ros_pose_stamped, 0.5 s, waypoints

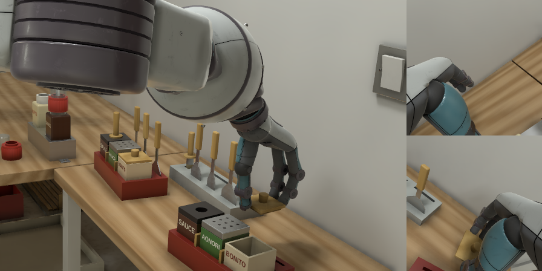R 782 -249 110, 0 0 -100, 98 19 0, 54, tips 23 21 154, 30 95 155, 5 94 157. L 602 500 264, 0 0 -100, -100 0 0, 119, tips 21 14 152, 30 -130 154, 6 -130 154. Base. Camera 221 -1101 516, 43 85 -29, 90 -43 7
right_pose: {position: {x: 0.7817, y: -0.2492, z: 0.1097}, orientation: {x: -0.635, y: -0.773, z: 0.000, w: 0.002}}
right_gripper: {position: 0.0536}
right_thumb: {thumb_x: 0.0230, thumb_y: 0.0206, thumb_z: 0.1539}
right_index: {index_x: 0.0300, index_y: 0.0950, index_z: 0.1554}
right_middle: {middle_x: 0.0050, middle_y: 0.0942, middle_z: 0.1566}
left_pose: {position: {x: 0.6018, y: 0.5001, z: 0.2644}, orientation: {x: 0.707, y: -0.707, z: 0.001, w: 0.001}}
left_gripper: {position: 0.1190}
left_thumb: {thumb_x: 0.0214, thumb_y: 0.0135, thumb_z: 0.1519}
left_index: {index_x: 0.0299, index_y: -0.1296, index_z: 0.1536}
left_middle: {middle_x: 0.0058, middle_y: -0.1301, middle_z: 0.1545}
base: {forward: 0.0000, left: 0.0000, turn_left: 0.000}

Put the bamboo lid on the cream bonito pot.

right_pose: {position: {x: 0.7085, y: -0.3416, z: 0.1455}, orientation: {x: -0.638, y: -0.770, z: 0.000, w: 0.001}}
right_gripper: {position: 0.0390}
right_thumb: {thumb_x: 0.0235, thumb_y: 0.0287, thumb_z: 0.1536}
right_index: {index_x: 0.0301, index_y: 0.0909, index_z: 0.1548}
right_middle: {middle_x: 0.0052, middle_y: 0.0893, middle_z: 0.1557}
left_pose: {position: {x: 0.6021, y: 0.5004, z: 0.2642}, orientation: {x: 0.707, y: -0.707, z: 0.000, w: 0.000}}
base: {forward: 0.0001, left: 0.0000, turn_left: 0.000}
